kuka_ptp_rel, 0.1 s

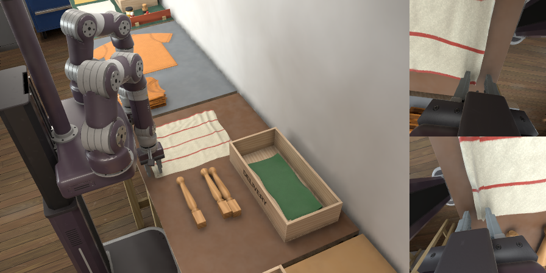R joints -54 19 79 82 -3 0 -34, 202 5 825, 0 0 -100, 100 1 0, 35. L joints 33 11 89 91 -1 -11 -121, 198 277 823, 0 -1 -100, -100 0 0, 35. Torso joints 802. Base. Camera 67 -1070 1923, 24 71 -66, 93 -37 -6

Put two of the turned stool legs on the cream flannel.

R: PTP_REL {A1 0.23, A2 -1.26, A3 -1.08, A4 1.91, A5 0.10, A6 0.44, A7 -0.33}
L: PTP_REL {A1 -0.22, A2 -1.71, A3 -0.81, A4 1.87, A5 -0.02, A6 0.65, A7 0.24}
